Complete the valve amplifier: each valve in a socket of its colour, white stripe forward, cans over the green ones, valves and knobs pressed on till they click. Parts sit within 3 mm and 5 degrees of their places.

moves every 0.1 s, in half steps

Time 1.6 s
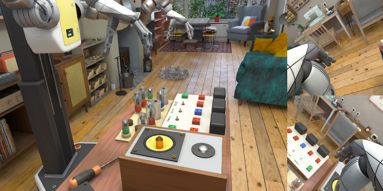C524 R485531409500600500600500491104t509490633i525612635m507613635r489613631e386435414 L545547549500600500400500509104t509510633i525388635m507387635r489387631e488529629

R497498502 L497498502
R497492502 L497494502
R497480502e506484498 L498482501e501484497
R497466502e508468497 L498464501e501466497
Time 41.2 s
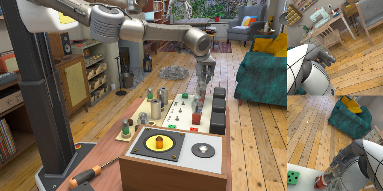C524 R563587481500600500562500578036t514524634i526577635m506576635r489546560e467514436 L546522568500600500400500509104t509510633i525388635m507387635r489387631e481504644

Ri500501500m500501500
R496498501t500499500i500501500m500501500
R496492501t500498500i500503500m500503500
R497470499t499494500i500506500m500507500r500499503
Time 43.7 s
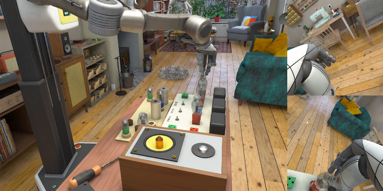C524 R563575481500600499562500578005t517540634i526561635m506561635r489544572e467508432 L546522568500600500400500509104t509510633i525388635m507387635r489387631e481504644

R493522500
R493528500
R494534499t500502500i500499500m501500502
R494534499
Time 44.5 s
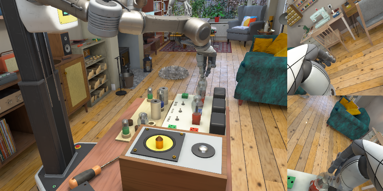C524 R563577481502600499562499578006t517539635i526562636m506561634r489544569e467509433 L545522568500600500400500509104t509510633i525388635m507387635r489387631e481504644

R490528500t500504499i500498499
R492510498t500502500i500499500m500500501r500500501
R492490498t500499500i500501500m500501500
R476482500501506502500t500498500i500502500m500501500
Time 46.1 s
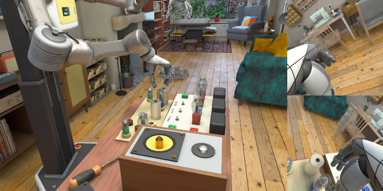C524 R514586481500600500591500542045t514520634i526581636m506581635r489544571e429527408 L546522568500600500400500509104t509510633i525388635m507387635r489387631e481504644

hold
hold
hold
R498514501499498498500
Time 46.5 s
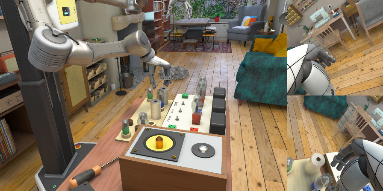C524 R514587481500600500591500542045t514520634i526581636m506581635r489544571e428527408 L546522568500600500400500509104t509510633i525388635m507387635r489387631e481504644

R498534501
R498546501500496500500
R498548501t500503500i500497500m500498500
R498540501t501506500i500494500m500495500
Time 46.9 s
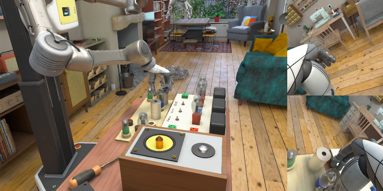C524 R514597481500600500590500544042t514522634i526580636m506580635r489544571e427532410 L546522568500600500400500509104t509510633i525388635m507387635r489387631e481504644

R497530499t501506500i500494500
R497514502t501505500i500494500m500495500
R498504501t501505500i500494500m500495500
Rt501505500i500494500m500495500
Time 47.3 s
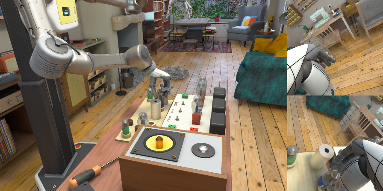C524 R514600481500600500590500544030t515527635i526573636m506574635r489544571e426534412 L546522568500600500400500509104t509510633i525388635m507387635r489387631e481504644

Rt500500499i500499500m500495500
Rm500495500
Rt501508498i499495498m500498499
Rt502518496i499490497m500496497r500500497
Rt502521495i498490497m500494497
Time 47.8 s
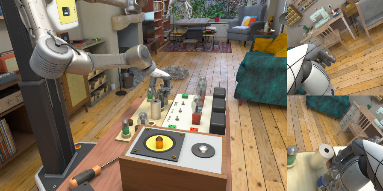C524 R514600481500600500590500544027t515528634i526571635m506571635r489544570e426534412 L546522568500600500400500509104t509510633i525388635m507387635r489387631e481504644

Rt502519495r500500497
Rt502519495i498489497r500500497
R498494501t502519495m500493497r500500497
R498478501t502520495r500500497
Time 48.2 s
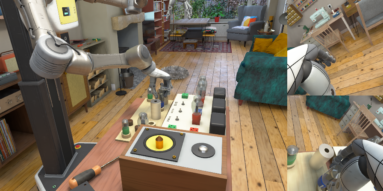C524 R514600481500600500590500544026t515529634i526571635m506571635r489544566e427534412 L546522568500600500400500509104t509510633i525388635m507387635r489387631e481504644

R499458498500504500500t502520494i498488497m500492497r500501497
R504434495500512500500t502521494r500501497
R509418489500522500500t502521494i498487497r500501497e515472490
R523416477500528500500t502523493i498486496m500491497e520470491
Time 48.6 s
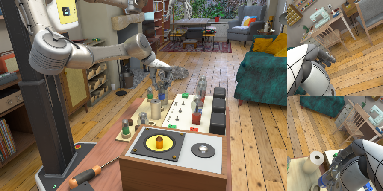C524 R515587480500600500593500536026t515529634i526571636m507571635r489545562e428529409 L546522568500600500400500509104t509510633i525388635m507387635r489387631e481504644

R537422465500530500500t502525492i498485495m500490496r500501498e525470495
R550434453500530500500t502525492
R558448443500528500500t502525492r500501499
R562462438500528500500t502525492i497486496
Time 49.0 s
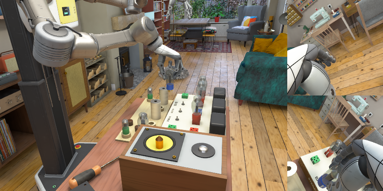C524 R526573470500600500599500514025t515529634i527571636m507571635r489546560e432523408 L546522568500600500400500509104t509510633i525388635m507387635r489387631e481504644

R565474436499530498500t502525492
R567482435497530499500t502525492
R565488436497528499500t502525492
R563492440499528498500t502525492
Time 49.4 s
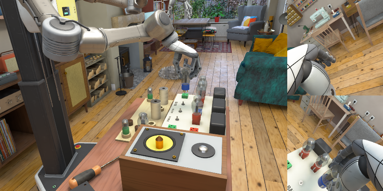C524 R538569457499600500600501495025t515529634i526571636m507571635r489546560e438521410 L546522568500600500400500509104t509510633i525388635m507387635r489387631e481504644

R556496447499524498500t502525492
R540502460499518498500t502525492
R523504474499512498500t502525492e519498514
R509502489499506498500t502525492
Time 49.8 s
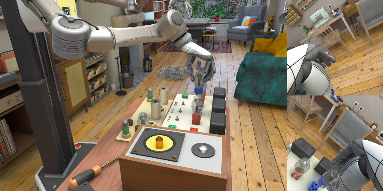C524 R550570446499600501598501478025t515529634i526571636m507571635r489546560e443520413 L546522568500600500400500509104t509510633i525388635m507387635r489387631e481504644

Rt502525492
Rt502525492
R497500502499500498500t502525492
Rt502525492
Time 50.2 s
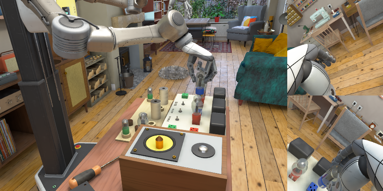C524 R550570445500600500597500477025t515529634i526571636m507571635r489546560e443520413 L546522568500600500400500509104t509510633i525388635m507387635r489387631e481504644

R498498501t502525492
R498500501t502525492
R497514502500502500500t502525492
R497534502500504500500t502525492
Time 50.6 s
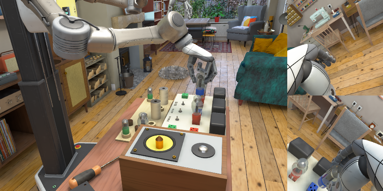C524 R550570445500600500597500477025t515529634i526571636m507571635r489546560e443521414 L546522568500600500400500509104t509510633i525388635m507387635r489387631e481504644

R498550501500506500500t502525492
R499556503500506500500t502525493
R497546502t502525493
R497534502t502525492
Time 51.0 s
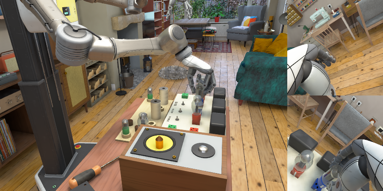C524 R550583446500600500596500473025t515529634i526571636m507571635r489546560e443527418 L546522568500600500400500509104t509510633i525388635m507387635r489387631e481504644

R497522499t502525492
R497516499t502525492m499490497
R497514502t502525492
R497516502t502524492
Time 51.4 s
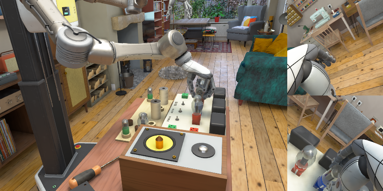C524 R550586446500600500596500473025t515530634i526571636m506571635r489546560e442529419 L546522568500600500400500509104t509510633i525388635m507387635r489387631e481504644

Rt502524492
Rt502524492
Rt502524492
Rt502524492
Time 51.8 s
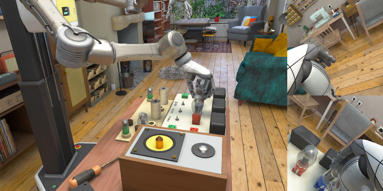C524 R550587446500600500596500474025t515530634i526571636m506571635r489546560e443529419 L546522568500600500400500509104t509510633i525388635m507387635r489387631e481504644

Rt502524492i498485495
R496506498t502524493
R496500498t502524493
Rt502524493
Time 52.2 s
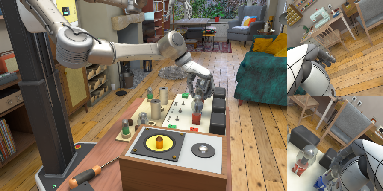C524 R550587446500600500596500473025t515529634i527571635m506570635r489546560e442529419 L546522568500600500400500509104t509510633i525388635m507387635r489387631e481504644

Rt502525493i497486496
R496500501t502525493
Rt502525492
Rt502525492m500491496
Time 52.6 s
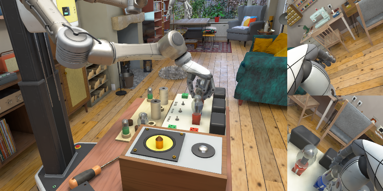C524 R550587446500600500596500474025t515529634i526571636m506570635r489546560e442529419 L546522568500600500400500509104t509510633i525388635m507387635r489387631e481504644

Rt502525492
Rt502524492
R497504499t501524492
R497506499t501524492
R497508499t501524493
R497512499t501524493
Rt501524493e505500504
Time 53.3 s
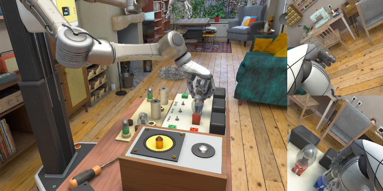C524 R550587445500600500596500474025t515529634i526571636m506570635r489546560e442529419 L546522568500600500400500509104t509510633i525388635m507387635r489387631e481504644

Rt501524493
Rt501524493
Rt501524493
Rt501519495i498489497m500493498
R496502501t500506499i499496499m500498499
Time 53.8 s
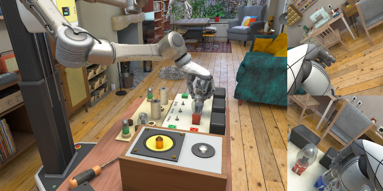C524 R550587445500600500596500474025t515529634i526571636m507570635r489546560e443529419 L546522568500600500400500509104t509510633i525388635m507387635r489387631e481504644

R496500501t500499500i500501500m500501500
R498500501
Ri500501500m500501500
Rt500500499i500501500m500501500
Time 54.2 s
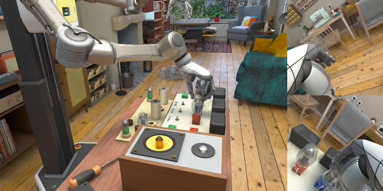C524 R550588445500600500596500473029t515527634i526573636m507572635r489546560e443529419 L546522568500600500400500509104t509510633i525388635m507387635r489387631e481504644

R496494501t500498500i500503500m500503500
R497474499t499494500i499508500m500507500r500499503
R498454501t500501500i499497499m500499500r500497511
R498444501t501505500i499494499m500496500
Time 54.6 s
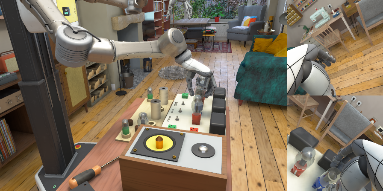C524 R550583446500600500596500473037t514524634i526577636m507576635r489544564e443527417 L546522568500600500400500509104t509510633i525388635m507387635r489387631e481504644

R498448501t501508500i500493500m500492500r500499507
R498468501t501509500i500493500m500492500
Rt501509500i500492500m500490500
Rt501509500i500495500m500496500
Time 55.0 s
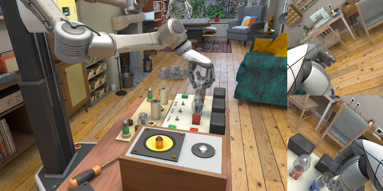C524 R550576445500600500596500473018t516533634i526568635m507567635r489543571e443524416 L546522568500600500400500509104t509510633i525388635m507387635r489387631e481504644

Rt500503500i500495500m500495500
Rt500503500i500496500
Rt500505498i499497499m500497499r500500499
Rt500500501i500499500m500499500r499500500
